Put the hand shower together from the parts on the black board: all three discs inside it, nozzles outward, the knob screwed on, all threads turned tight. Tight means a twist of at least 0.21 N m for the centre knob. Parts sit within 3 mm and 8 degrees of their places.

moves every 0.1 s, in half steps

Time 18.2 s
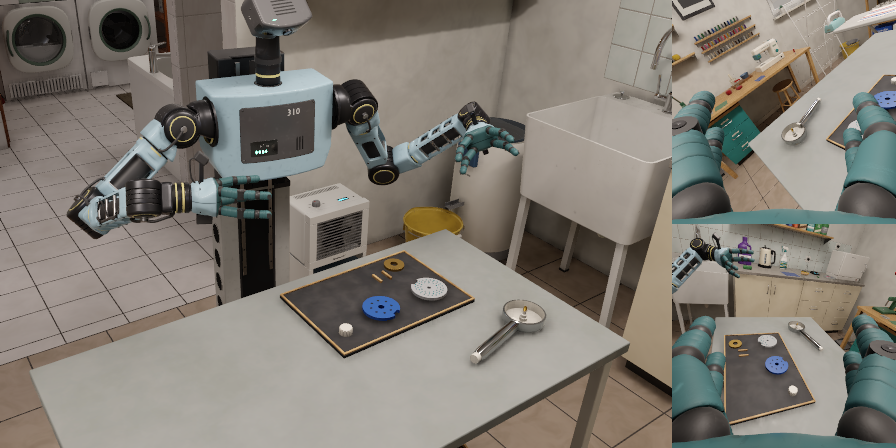C529 R465650558596507525526482405112t519434631i519566631m481566631r481434631e368682596 L597659640497507400410543506112t519566631i519434631m481434631r481566631e540700715

R498498501 L498498501
R498494501 L498494501
R498482501e500482500 L498482501e500482500
R500462503e500464500 L500462503e500464500
R498442504e500446500 L500442503e503446500
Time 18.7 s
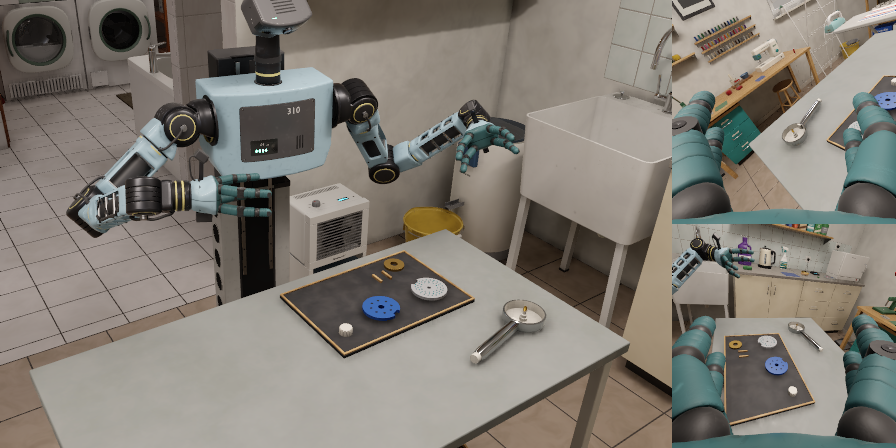C529 R465648558596507525526482405112t519434631i519566631m481566631r481434631e368680596 L597657639497507400410543506112t519566631i519434631m481434631r481566631e541698715

R498428504e499436496 L498428504e506438501
R498428501e499436496 L500428503e506436501
R498434501e500438497 L498434501e503438500
R498438501e502440499 L498438501e500440500
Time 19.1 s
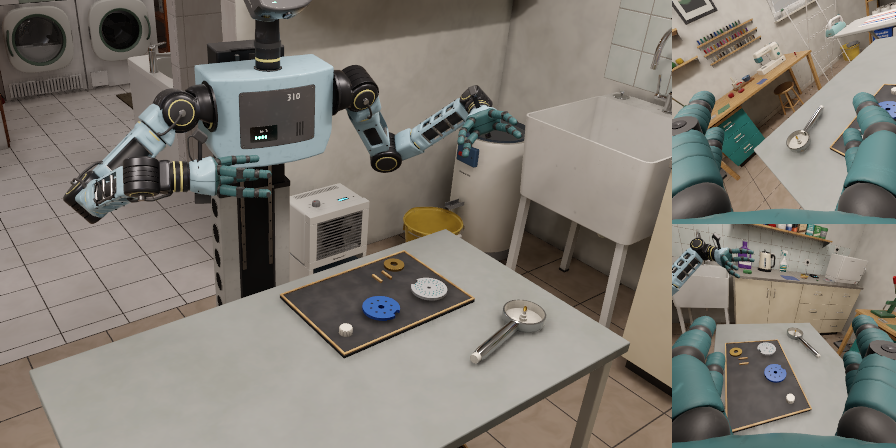C529 R465638558596507525526482405112t519434631i519566631m481566631r481434631e368671595 L597646640497507400410543506112t519566631i519434631m481434631r481566631e542689715

R498444501e501442502 L498442501e497442500
R500454503e499446506 L497452502e492446499
R500470503 Le492462499
hold
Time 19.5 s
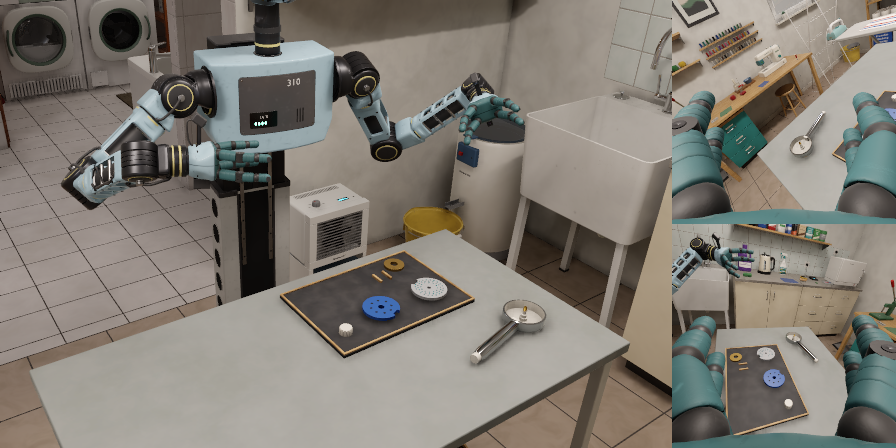C529 R465631558596507525526482405112t519434631i519566631m481566631r481434631e368663596 L596639640497507400410543506112t519566631i519434631m481434631r481566631e541681715

hold
hold
L500498503
L500498503
hold
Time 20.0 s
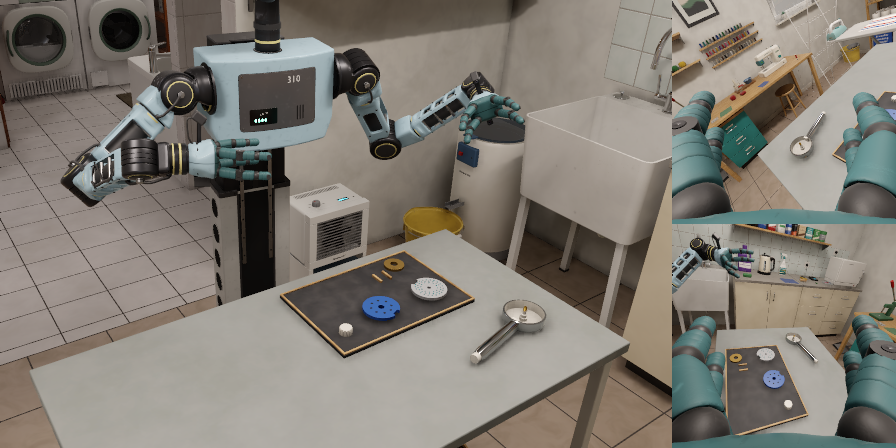C529 R465630558596507525526482405112t519434631i519566631m481566631r481434631e368662596 L596638640497507400410543506112t519566631i519434631m481434631r481566631e540680715

B500500498
B499502488
B498506471
B496509453
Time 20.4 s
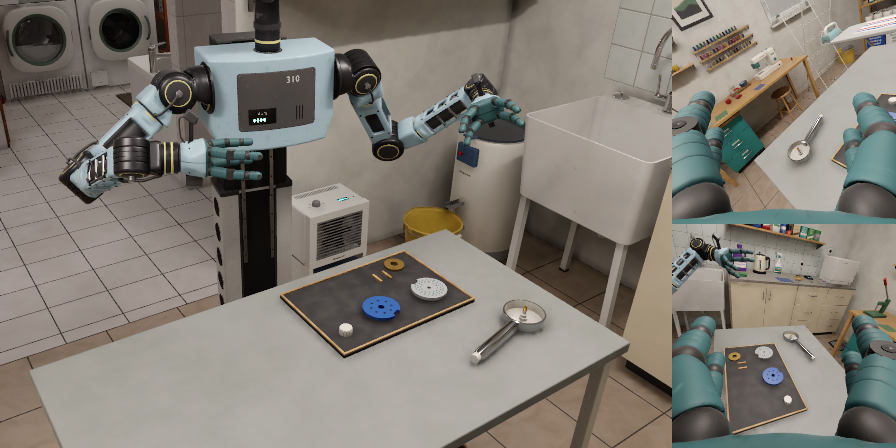C529 R460630559598507520521482404112t519434631i519566631m481566631r481434631e366662600 L595638633492508401410543511112t519566631i519434631m481434631r481566631e542680713

B495511442
B495512438
B496511442
B497509453
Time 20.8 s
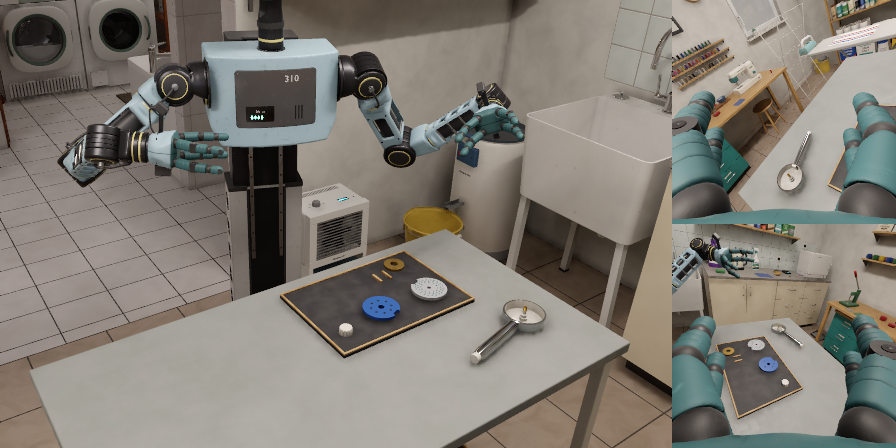C529 R444630564600507504505482402112t519434631i519566631m481566631r481434631e358662619 L590638615475507403413543525112t519566631i519434631m481434631r481566631e551680701

B498505471
hold
hold
hold
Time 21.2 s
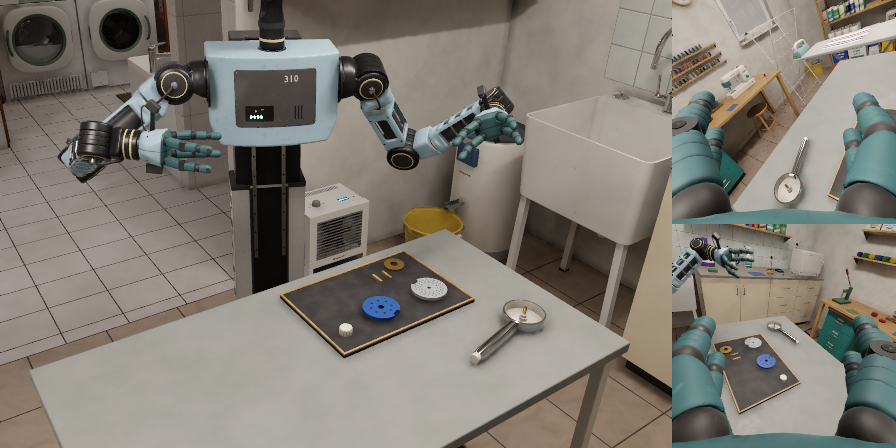C529 R441630565600507500502482402112t519434631i519566631m481566631r481434631e357662625 L589638610472507404414543528112t519566631i519434631m481434631r481566631e553680697

hold
hold
L502504499503500500500t500499500i500501500m500501500r500499500
L505512494508500501500
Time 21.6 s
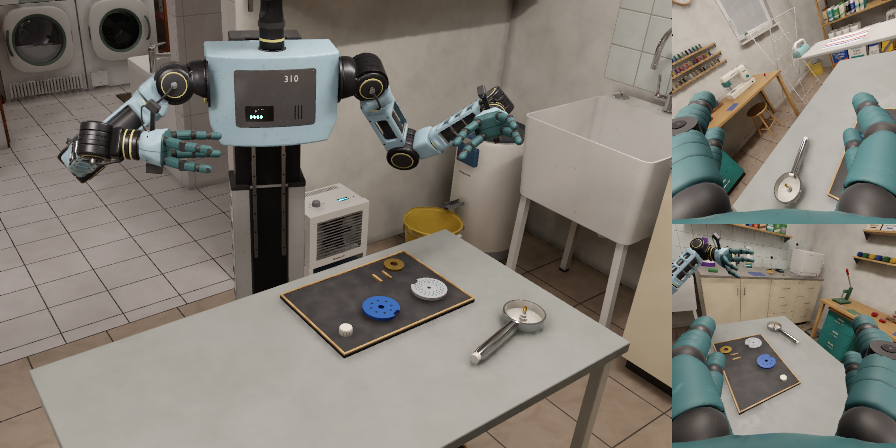C529 R441630565600507501502482402112t519434631i519566631m481566631r481434631e357662625 L589638611472508404414543528112t519566631i519434631m481434631r481566631e553680698

L510526483517498503500
L516542471528498505500
L526564457539494506500
L534580444550492508500
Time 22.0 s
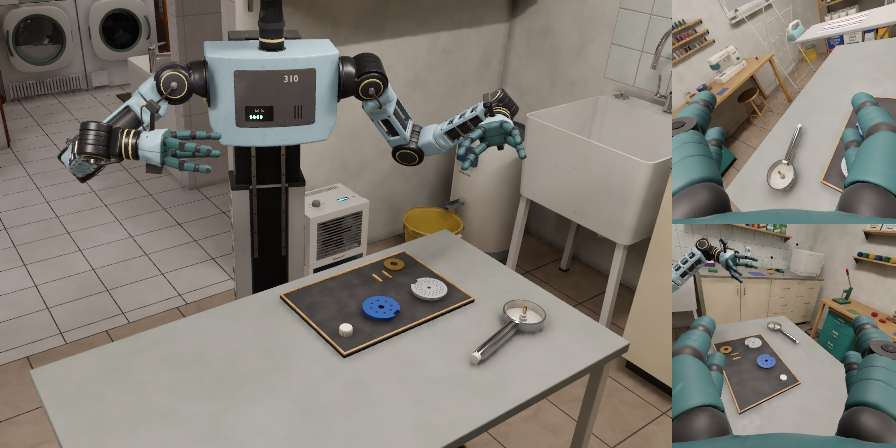C529 R441630565600507501502482402112t519434631i519566631m481566631r481434631e357662625 L591644607473518406413537532112t519565631i519435631m481435631r481565631e557677698

L539594435559490510500
L542602428563486509500
L542606425565484508500
L544608424566482506500
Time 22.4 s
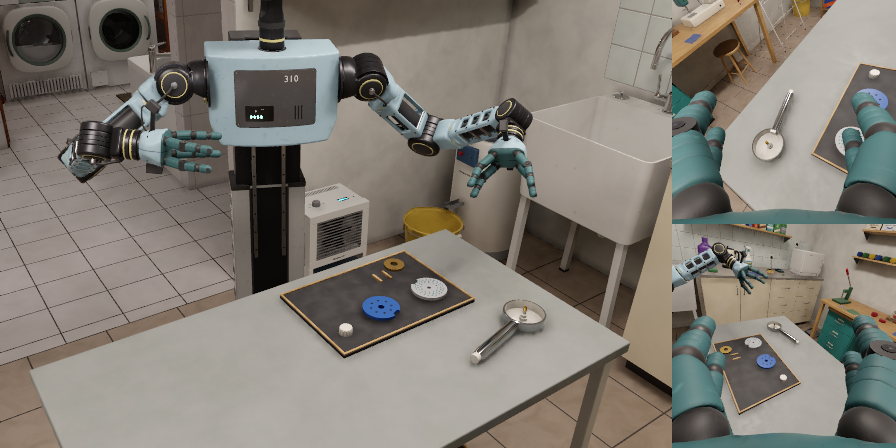C529 R441630565600507500502482402112t519434631i519566631m481566631r481434631e357662625 L598661594476548416409520537112t519565631i519435631m481435631r481565631e568669697

L544608424567478504500
L543608422566476502500
L543608422564474500500
L544608424563472499500
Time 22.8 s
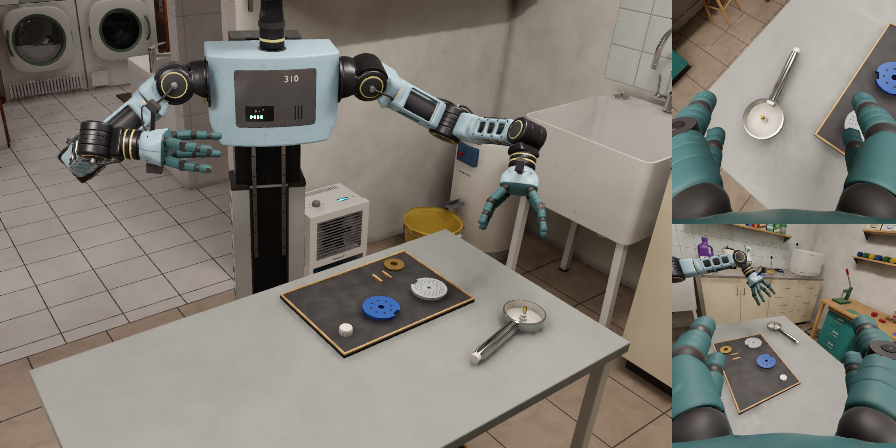C529 R441630565600507500502482402112t519434631i519566631m481566631r481434631e357662625 L603679582482573434405505532112t519565631i519435631m481435631r481565631e581657688

L549606431562470497500
L554604434560468494500
L550602439556470492500
L538602440547474491500
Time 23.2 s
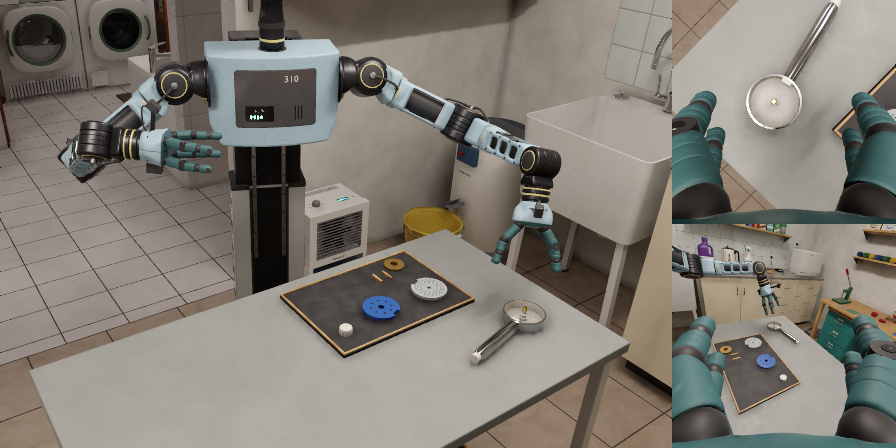C529 R441630565600507500502482402112t519434631i519566631m481566631r481434631e357662625 L611696573490590458402498518112t519565631i519435631m481435631r481565631e585650669

L522592452536482491500
L509576469521488492500
L501552484
hold
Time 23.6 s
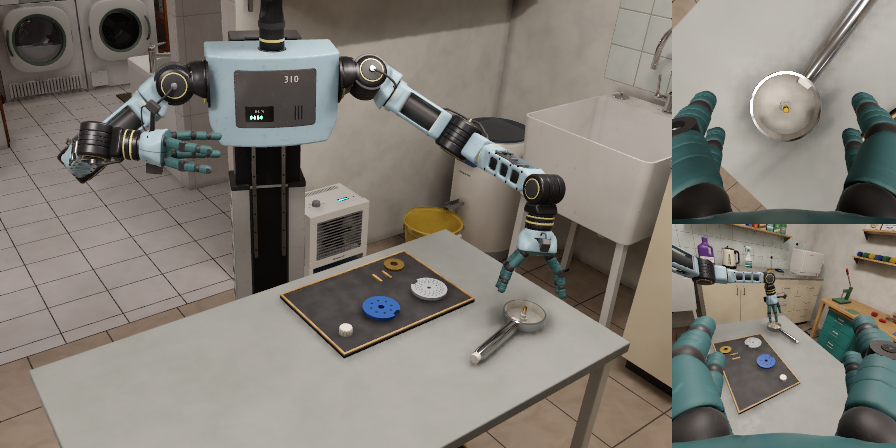C529 R441630564600507500502482402112t519434631i519566631m481566631r481434631e357662625 L614708568495595469401499511112t519565631i519435631m481435631r481565631e581653654

hold
hold
L498500501502500499500
hold
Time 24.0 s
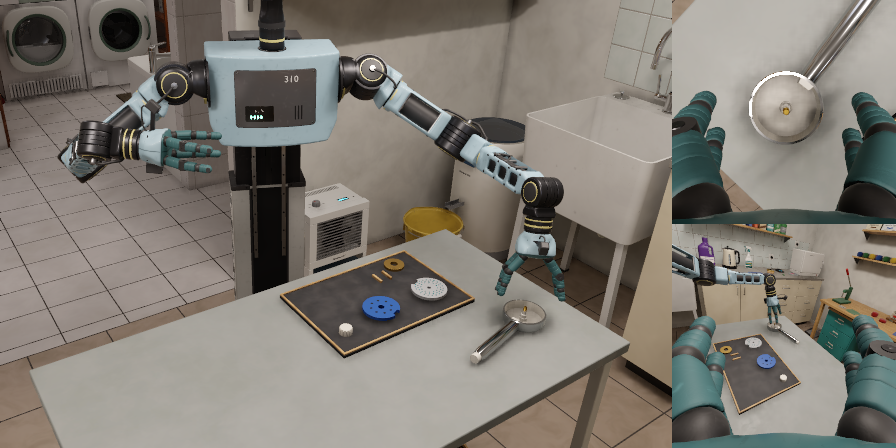C529 R441630565600507501502482402112t519434631i519566631m481566631r481434631e357662625 L614709568496595469401500511112t519565631i519435631m481435631r481565631e580653653

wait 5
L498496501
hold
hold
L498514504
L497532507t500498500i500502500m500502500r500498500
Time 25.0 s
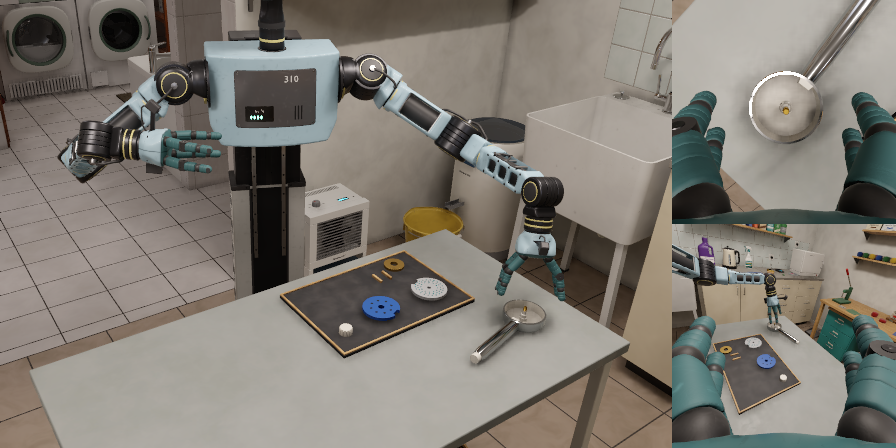C529 R441630565600507501502482402112t519434631i519566631m481566631r481434631e357662625 L614709568496595470401500511112t519565631i519435631m481435631r481565631e580653652

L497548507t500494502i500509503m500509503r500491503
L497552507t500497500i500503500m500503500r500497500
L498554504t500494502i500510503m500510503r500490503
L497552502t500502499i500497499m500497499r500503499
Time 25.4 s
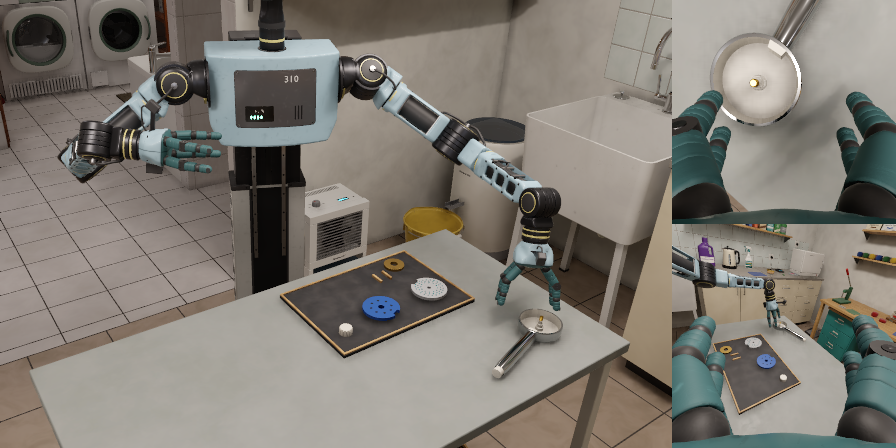C529 R441630565600507501502482402112t519434631i519566631m481566631r481434631e357662625 L613716568496595470401500511103t519560632i519441632m481441632r481559632e579656652

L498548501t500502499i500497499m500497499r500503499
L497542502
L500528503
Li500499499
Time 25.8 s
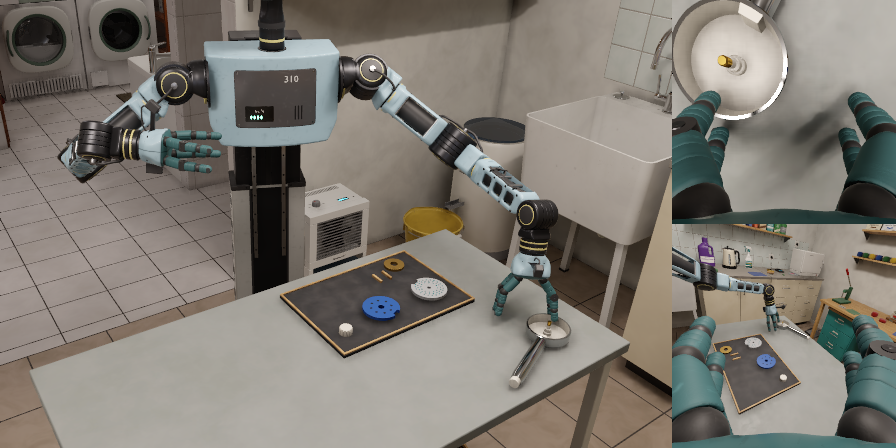C529 R441630565600507501502482402112t519434631i519566631m481566631r481434631e357662625 L613723568496595470401500511108t519562631i519438632m481438632r481562632e577657650

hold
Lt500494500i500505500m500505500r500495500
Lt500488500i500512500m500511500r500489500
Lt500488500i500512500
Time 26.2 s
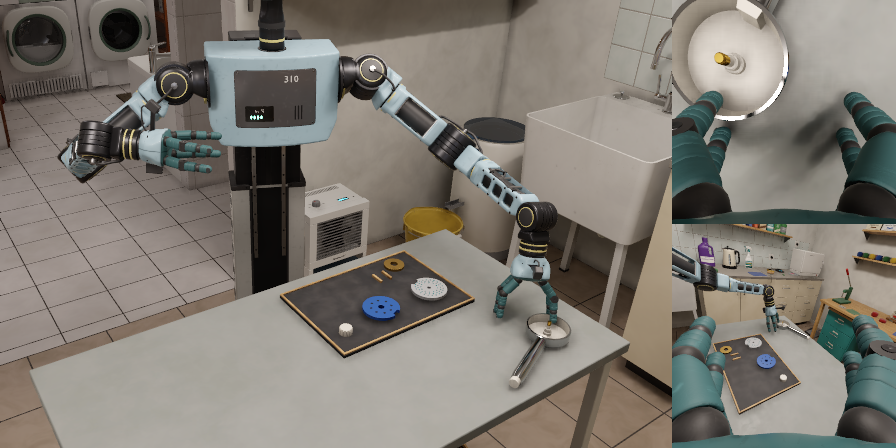C529 R441630565600507501502482402112t519434631i519566631m481566631r481434631e357662625 L613724568496595470401500511097t519556631i519443632m481443632r481557632e576658650

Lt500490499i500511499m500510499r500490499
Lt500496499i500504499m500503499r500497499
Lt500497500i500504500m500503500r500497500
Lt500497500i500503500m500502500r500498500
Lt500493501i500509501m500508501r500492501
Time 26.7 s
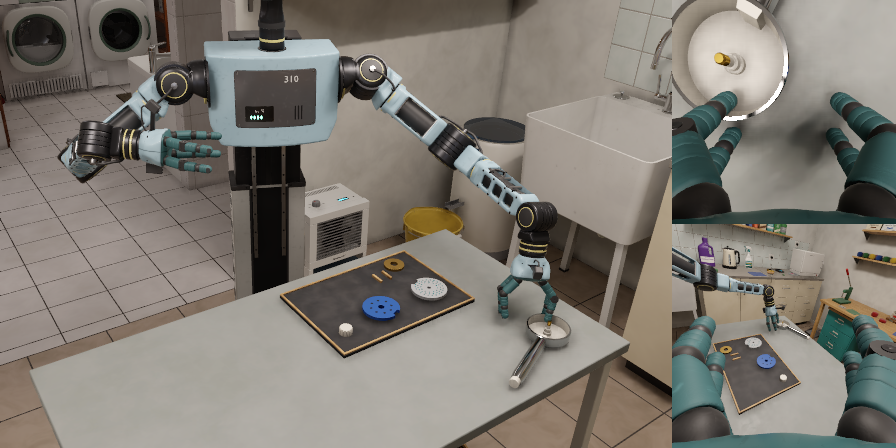C529 R441630565600507501502482402112t519434631i519566631m481566631r481434631e357662625 L613724568496595470401500511077t519546631i519453631m481451631r481549631e576658650

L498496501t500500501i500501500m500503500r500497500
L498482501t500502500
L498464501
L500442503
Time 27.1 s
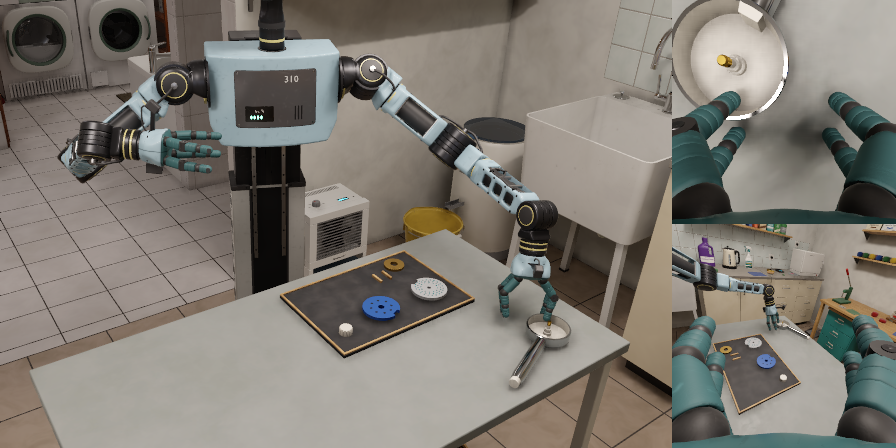C529 R441630565600507501502482402112t519434631i519566631m481566631r481434631e357662625 L613722568496595470401500511074t519546631i519455631m481455631r481545631e577657650

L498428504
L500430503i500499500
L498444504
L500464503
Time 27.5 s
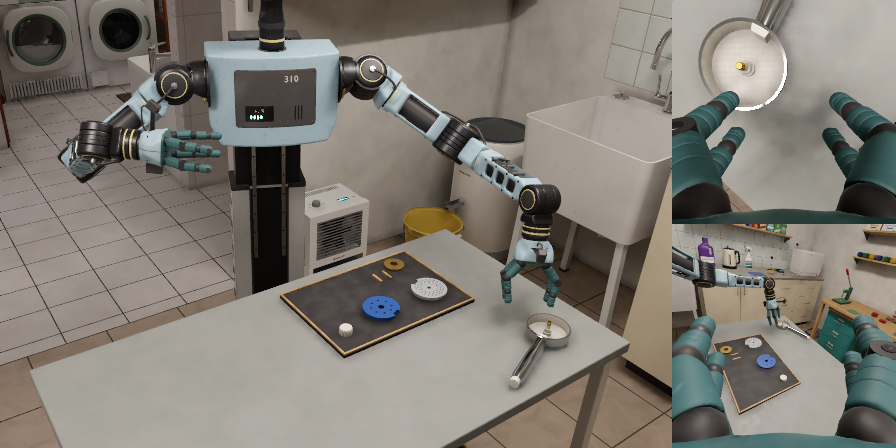C529 R441630565600507501502482402112t519434631i519566631m481566631r481434631e357662625 L613713568497595469401500511075t519546631i519454631m481454631r481546631e579655653

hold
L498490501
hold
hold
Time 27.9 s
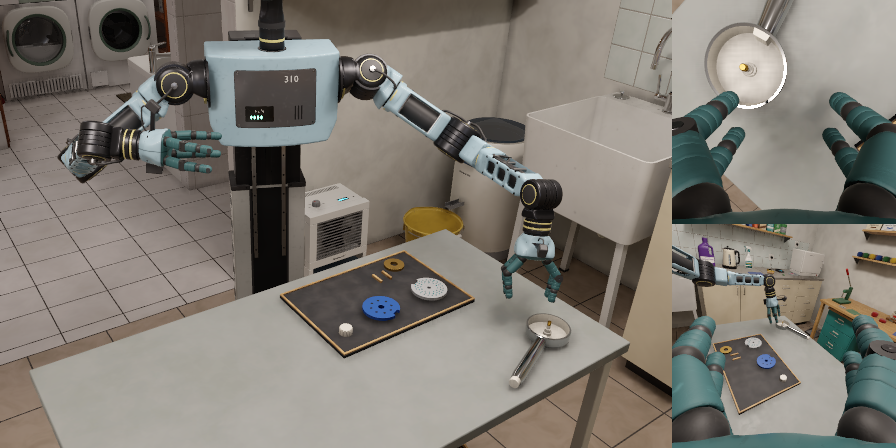C529 R441630565600507501502482402112t519434631i519566631m481566631r481434631e357662625 L613710568496595470401500511076t519546631i519454631m481454631r481546631e580654653

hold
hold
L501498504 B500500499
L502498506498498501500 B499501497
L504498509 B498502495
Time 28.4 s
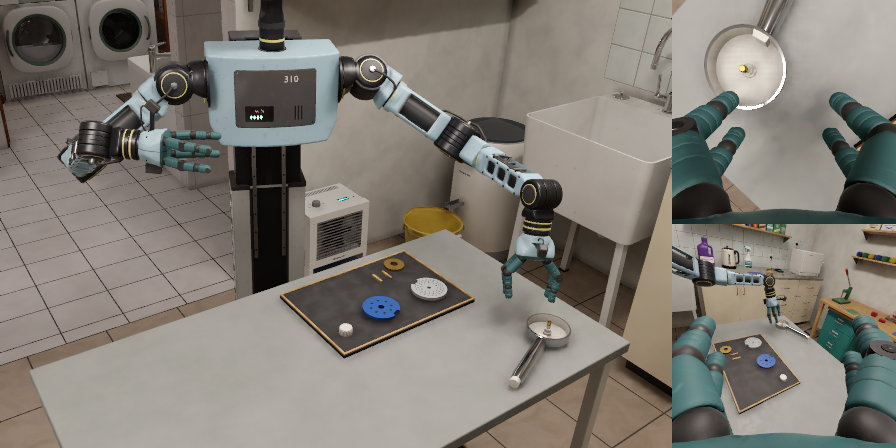C529 R441630565600507500501482402112t519434631i519566631m481566631r481434631e356662626 L613710568496595469401500511076t519546631i519454631m481454631r481546631e580654653

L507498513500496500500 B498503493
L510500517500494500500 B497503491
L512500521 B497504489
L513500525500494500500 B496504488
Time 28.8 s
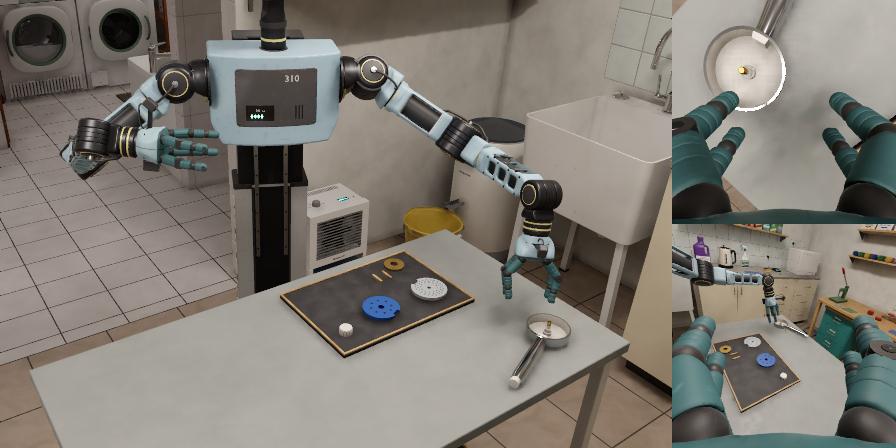C529 R439630567600507497499482402112t519434631i519566631m481566631r481434631e356662630 L613710568496595469401500511076t519546631i519454631m481454631r481546631e581654653

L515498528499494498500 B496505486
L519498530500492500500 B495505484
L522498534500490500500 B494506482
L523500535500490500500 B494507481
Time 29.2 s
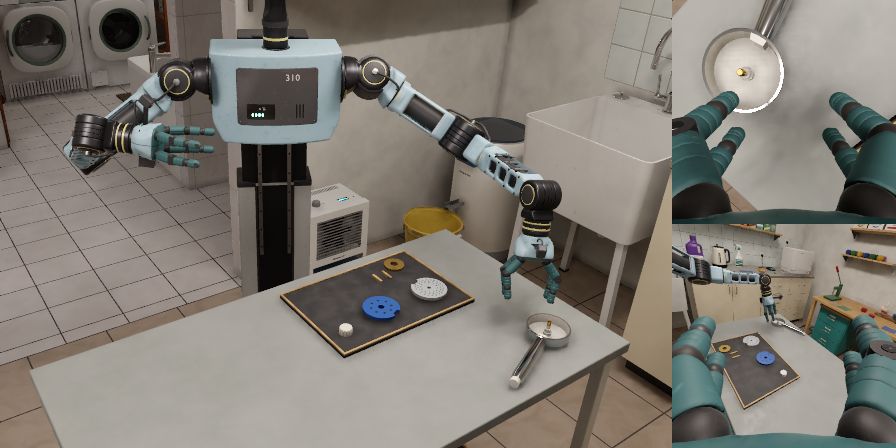C529 R435630571599507493494482402112t519434631i519566631m481566631r481434631e356662637 L613710567496595469401500512076t519546631i519454631m481454631r481546631e583654654

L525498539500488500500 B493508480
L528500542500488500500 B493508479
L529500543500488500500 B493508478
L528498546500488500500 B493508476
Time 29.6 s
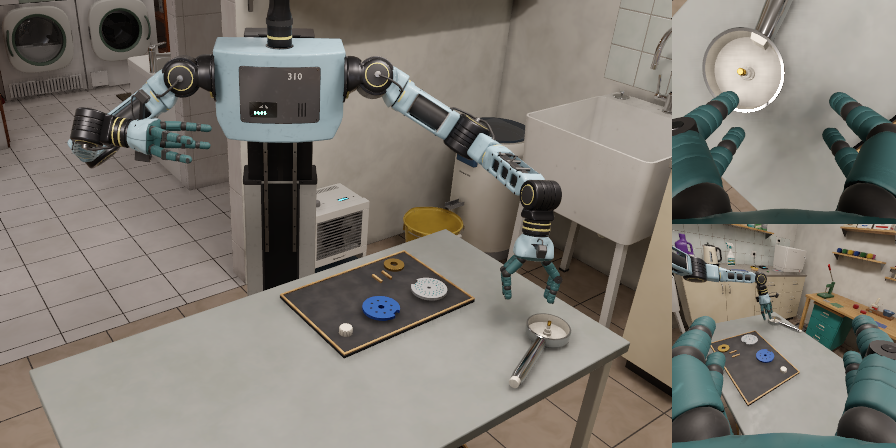C529 R432630576599507487488482402112t519434631i519566631m481566631r481434631e356662646 L613710567496595469401500512076t519546631i519454631m481454631r481546631e586653655

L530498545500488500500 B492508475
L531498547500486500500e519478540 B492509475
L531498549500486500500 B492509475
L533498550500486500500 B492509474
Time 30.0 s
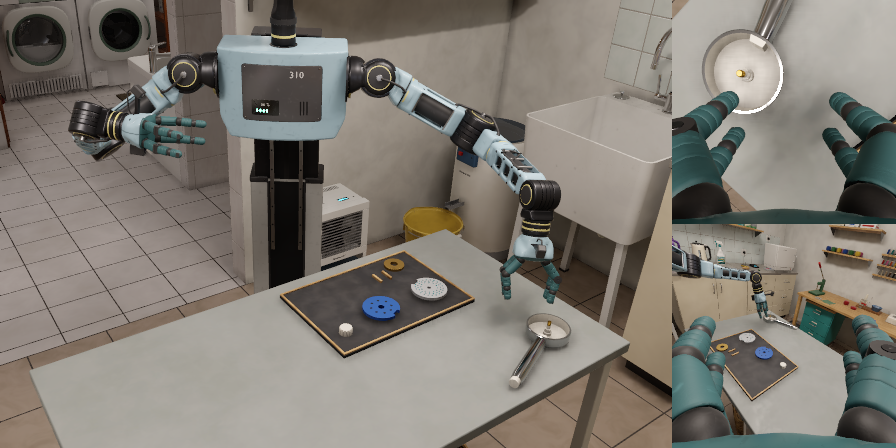C529 R428630581598507481482482403112t519434631i519566631m481566631r481434631e357662658 L612710567496595469401500512076t519546631i519454631m481454631r481546631e590650656

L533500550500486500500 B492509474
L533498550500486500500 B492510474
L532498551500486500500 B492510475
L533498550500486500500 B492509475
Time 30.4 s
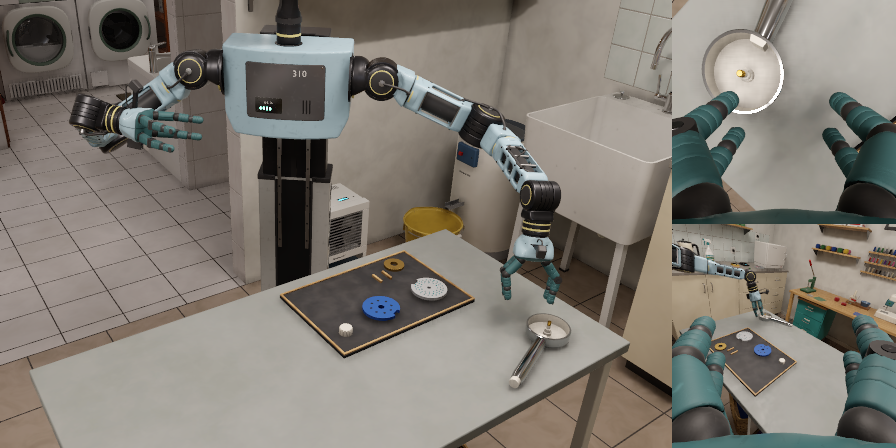C529 R423630589596507473474482405112t519434631i519566631m481566631r481434631e359662669 L613710567496595469401500512076t519546631i519454631m481454631r481546631e595646657

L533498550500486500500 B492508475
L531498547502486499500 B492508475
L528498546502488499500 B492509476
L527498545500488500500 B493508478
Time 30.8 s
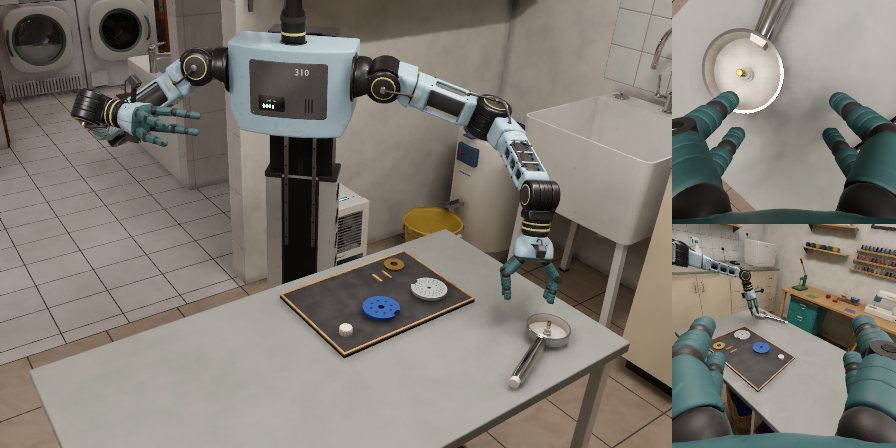C529 R420630595594507467468482407112t519434631i519566631m481566631r481434631e361662680 L612710567496595469401500512076t519546631i519454631m481454631r481546631e599641657

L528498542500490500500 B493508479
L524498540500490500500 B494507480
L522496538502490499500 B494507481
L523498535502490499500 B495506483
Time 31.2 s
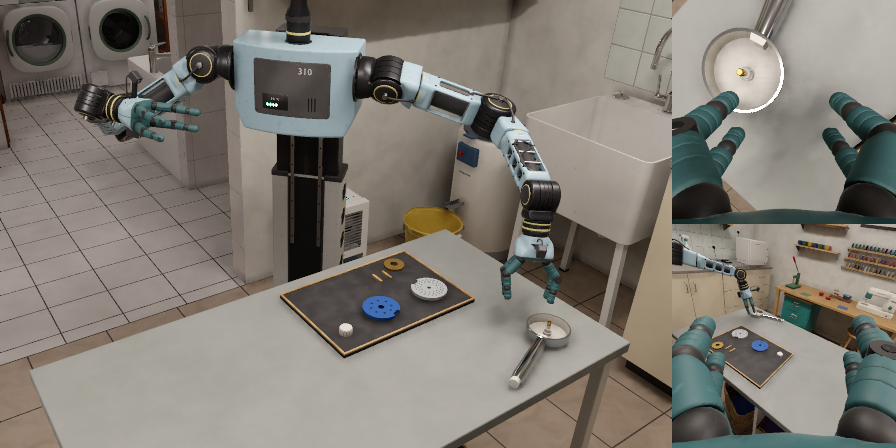C529 R418630601592507461462482409112t519434631i519566631m481566631r481434631e364662689 L613710567496595469401500512076t519546631i519454631m481454631r481546631e601640658

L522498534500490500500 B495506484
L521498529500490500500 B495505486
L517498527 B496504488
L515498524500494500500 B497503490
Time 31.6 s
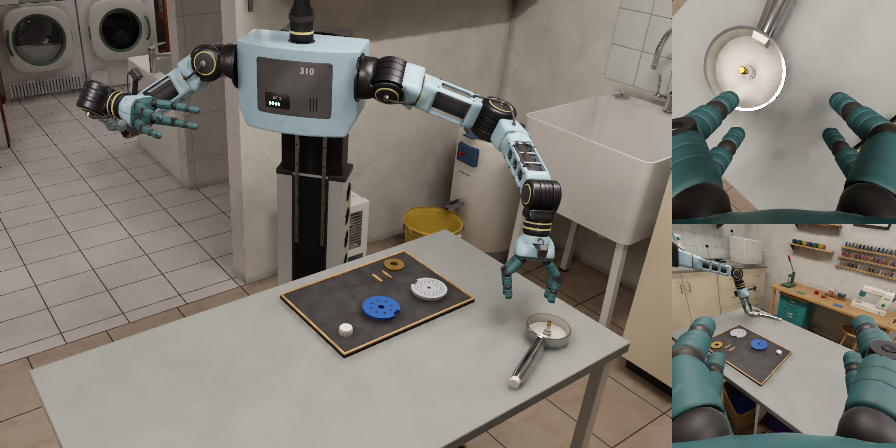C529 R416630605590507457459482411112t519434631i519566631m481566631r481434631e366662696 L613710568496595469401500511076t519546631i519454631m481454631r481546631e602642659

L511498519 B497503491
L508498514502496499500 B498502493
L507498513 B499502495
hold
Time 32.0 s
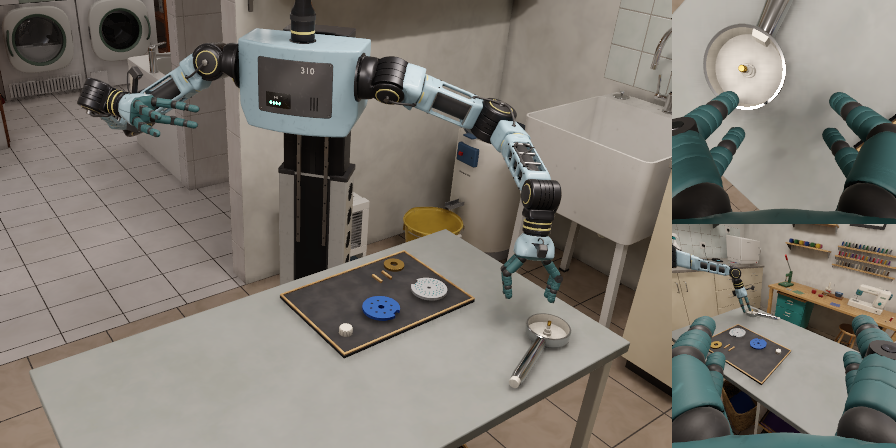C529 R416630607589507456457482411112t519434631i519566631m481566631r481434631e367662699 L613710568496595469401500511076t519546631i519454631m481454631r481546631e602644659

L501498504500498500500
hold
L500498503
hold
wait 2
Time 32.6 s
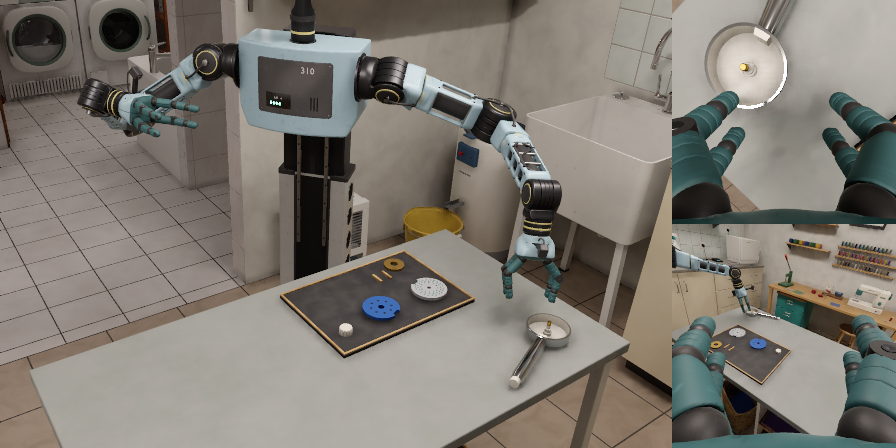C529 R416630607589507456457482411112t519434631i519566631m481566631r481434631e367662699 L614710568496595469401500511076t519546631i519454631m481454631r481546631e602644659

L509496489500496500500t500512500i500488500m500488500r500512500
L520494473500490500500t500519500i500481500m500481500r500519500
L533492454500484500500
L544490441500480500500m500490499r500510499
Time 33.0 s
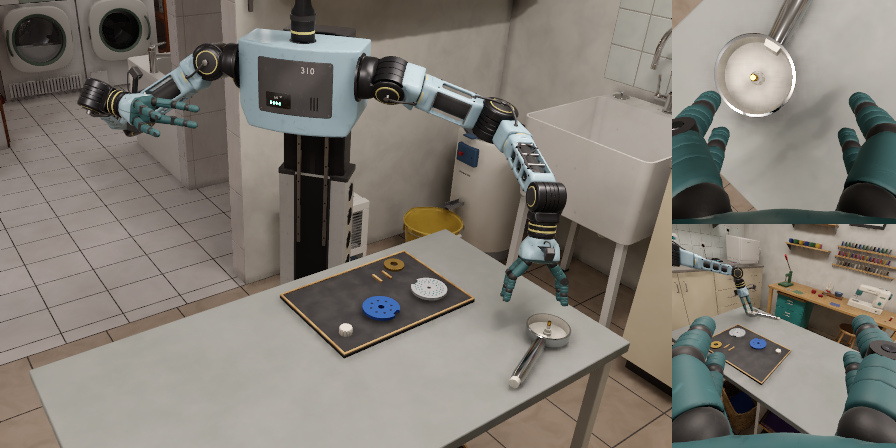C529 R416630607589507456457482411112t519434631i519566631m481566631r481434631e367662699 L616710564497595470400499506111t519564631i519437631m481437632r481563632e602642655

L551488441499480498500
L551486448498482497500
L539488465
hold
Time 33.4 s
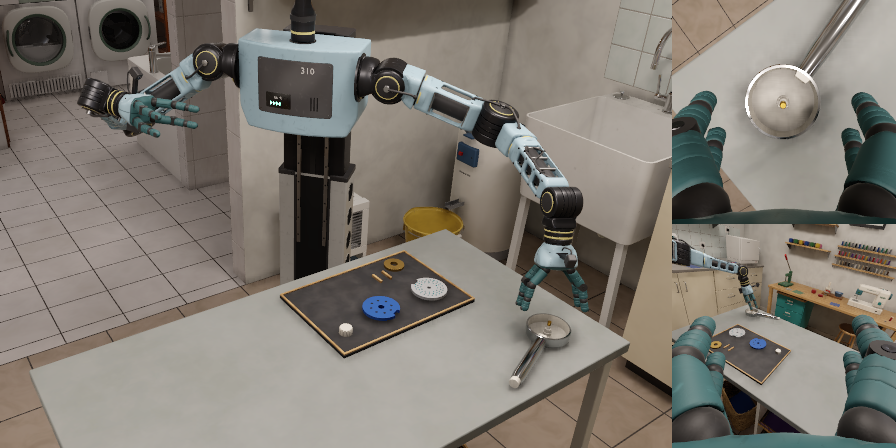C529 R416630606589507456457482411112t519434631i519566631m481566631r481434631e367662699 L623709556500595469400500497112t519565631i519435631m481436631r481564631e600640645

hold
hold
hold
hold
L496516501500498500500
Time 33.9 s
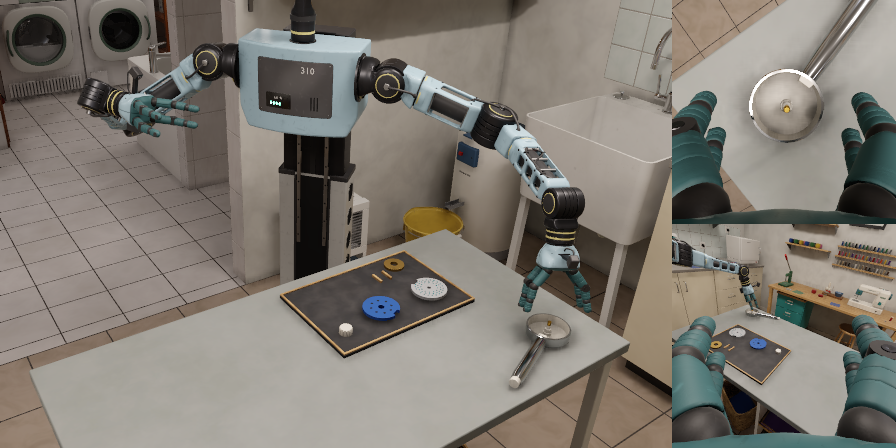C529 R416630606589507456457482411112t519434631i519566631m481566631r481434631e367662699 L624709555501595469400500497112t519565631i519435631m481436631r481564631e599641644

L496534501t500498500i500502500m500501500r500499500
L496548501t500495501i500508502m500508502r500492502
L498552501500498500500t500498500i500502500m500501500r500499500
L498552501t500494501i500509502m500510502r500490502
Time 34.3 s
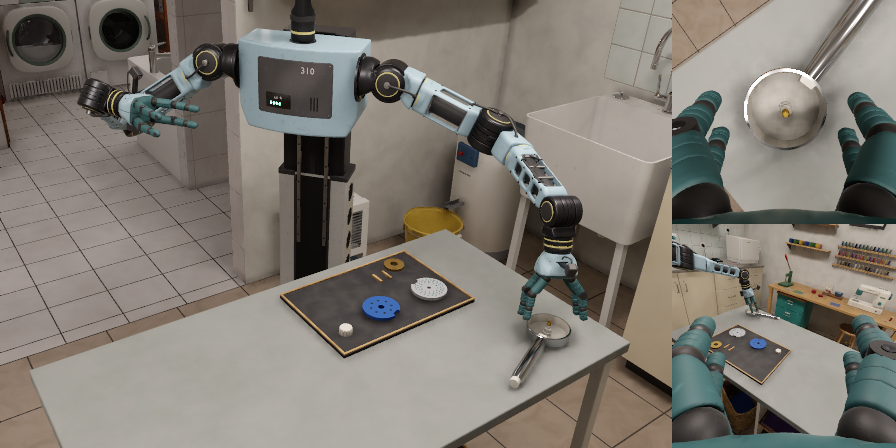C529 R416630606589507456457482411112t519434631i519566631m481566631r481434631e367662699 L624713555501595469400500496107t519562631i519439632m481439632r481561632e597645642

L500550503t500501500i500498499m500499499r500501499
L500546503m500498499r500502499
L500540503
L498528501
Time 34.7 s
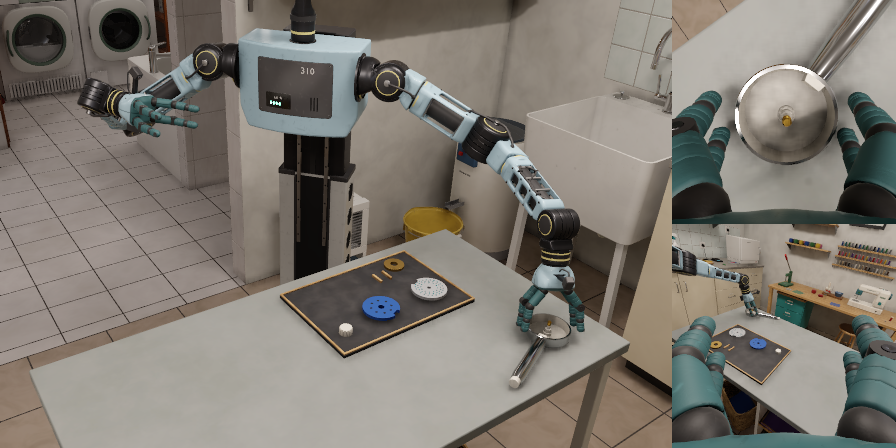C529 R416630606589507456457482411112t519434631i519566631m481566631r481434631e367662699 L624722555501595469400500495107t519562631i519439631m481439631r481561631e594649640

hold
hold
Lt500495500i500506500m500506500r500494500
Lt500489500i500512500m500512500r500488500
